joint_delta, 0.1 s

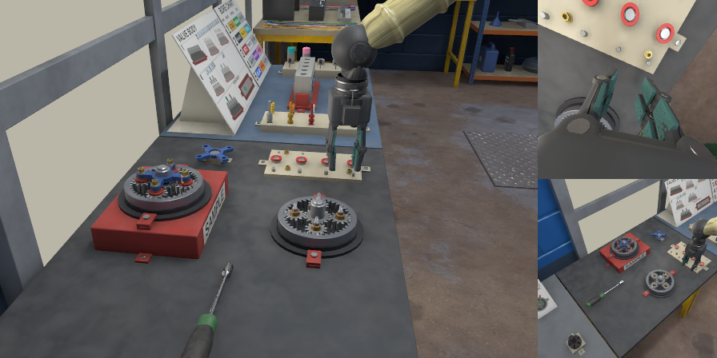R joints 155 45 7 114 -57 -54 97, 635 -431 71, 1 2 -100, -94 -33 -1, 40. Torso joints 560. Base. Camera 456 475 509, 32 -82 -47, -93 -36 0

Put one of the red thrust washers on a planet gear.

R517535458470480490468500 B500500500
